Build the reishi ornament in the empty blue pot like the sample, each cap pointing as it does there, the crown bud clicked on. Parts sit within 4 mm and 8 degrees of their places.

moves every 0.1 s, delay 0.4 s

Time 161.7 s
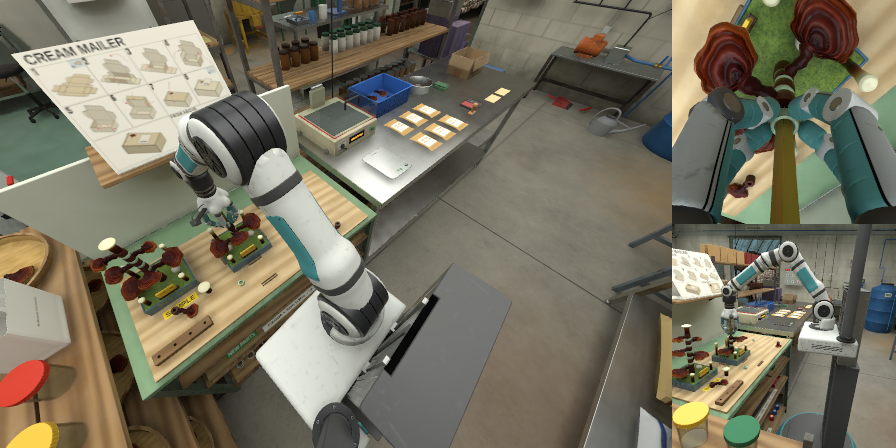C555 R402665371501600500457501590023t500481646i519494646m512516646r489516646l482495646e469547318

Rr495506500
Ri504499501l495498501
hold
R502494500
R502488500t500499500i501499500m500501500r499501500l499500500
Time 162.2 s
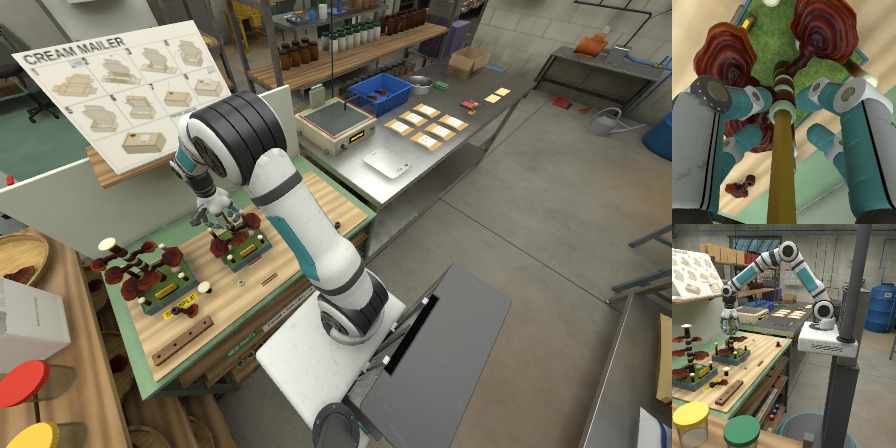C555 R402665371501600500457501590047t500468646i530490646m519525646r482525646l471491646e469547318

R501475500500498500500t500496500i504498500m502504500r497504500l496499500
R501462501500495500500t500492500i508497500m504507500r495506500l492498500
R503451505500489500500t500490500i510497500m506509500r494508500l490497500
R504447511500482500500t500491500i509497500m506508500r494508500l491497500
R506455520500480500500
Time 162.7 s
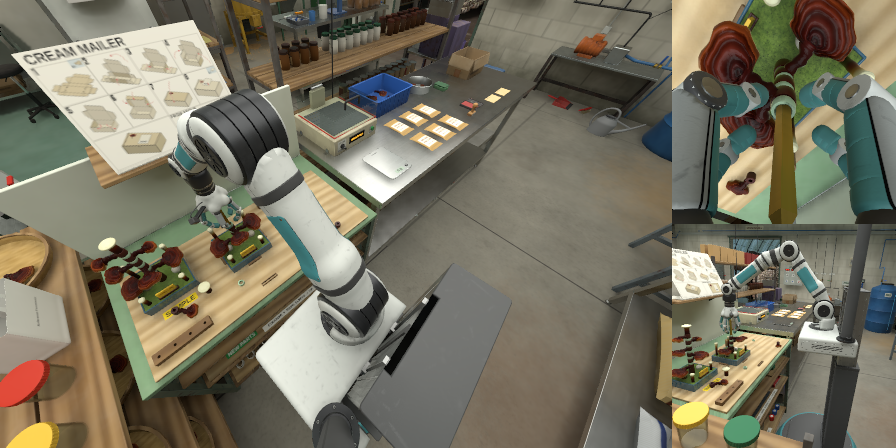C555 R402660371501600500456501590052t500466646i532489647m520527646r480528646l468490647e471546316

R508468530500481500500
R510488539500481500500
R512507546500479500500
R513522547500478500500
R514530545500478500500
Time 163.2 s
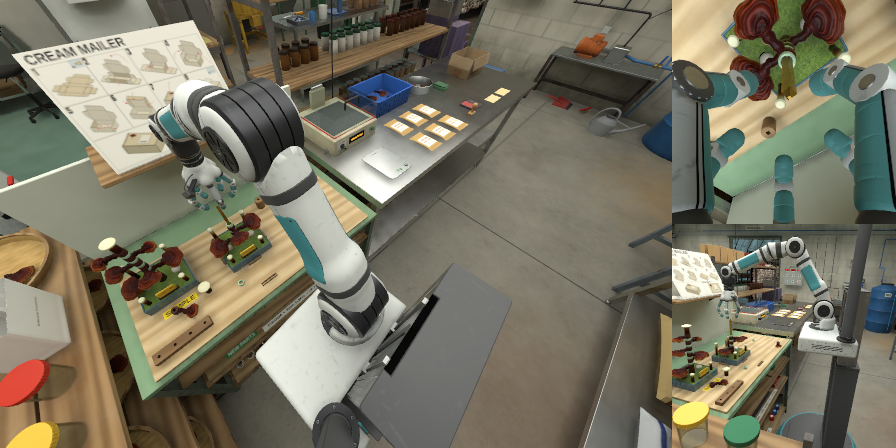C555 R404636379500600500432500573075t500454647i543486647m527537646r473537646l457486647e476542315

R515533542501478500500
R518534540501478500500
R521534539501478501500
R523535538501478501500
R524535537502478501500
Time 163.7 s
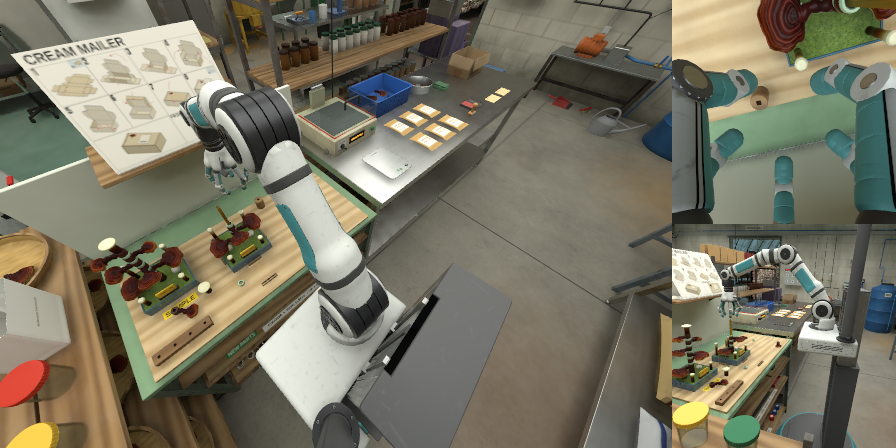C555 R411648403501600500408501540076t500454647i543486647m527537646r473537646l457486647e473552329

R526534536503478501500
R527533535503478502500
R528534533503478502500
R530534532503478501500
R530534532503478500500
